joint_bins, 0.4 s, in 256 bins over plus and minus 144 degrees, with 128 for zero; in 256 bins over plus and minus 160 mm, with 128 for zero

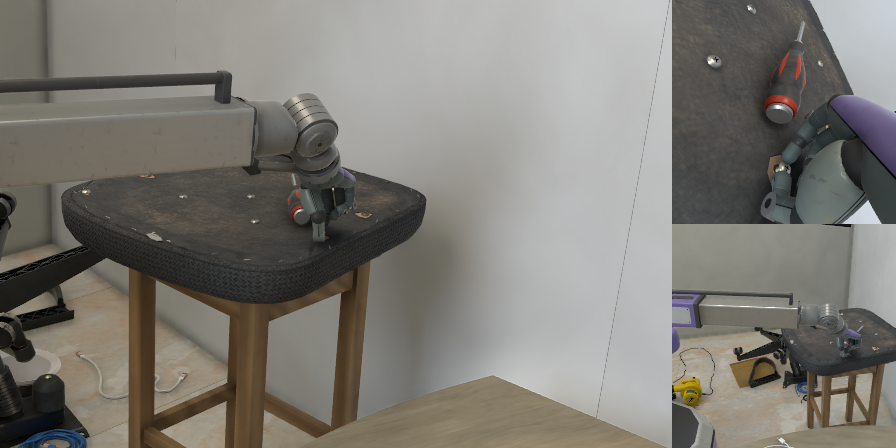R joints -50 88 318 26 -58 -62, 559 731 201, 18 4 -98, -20 98 0, 0, tips 18 36 104, 19 60 105, 6 36 87, -8 32 78, -18 32 70. Torso joints 431. Camera 964 -712 783, -24 90 -35, 96 28 7

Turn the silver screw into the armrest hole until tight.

127 128 123 124 130 137 1 128 128 126 128 126 127 128 127 126 128 128 127 129 128 126 128
